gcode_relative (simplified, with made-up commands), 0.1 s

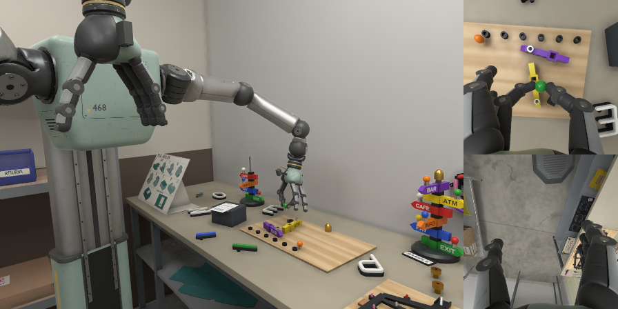R 443 -195 486, 0 0 -100, 0 100 0, 126, tips 0 -75 145, 23 74 147, 0 74 147, -23 74 147. L 293 610 116, -8 -32 -94, -95 30 -2, 13, tips 0 16 143, 23 -77 145, 0 -14 146, -23 -84 143. Base. Camera 880 -448 485, -63 77 -13, 78 63 -4

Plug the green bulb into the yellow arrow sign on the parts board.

T2 G91 G1 X6.5 Y16.6 Z-7.5 A0.2 B-0.1 C2.1 S0.1
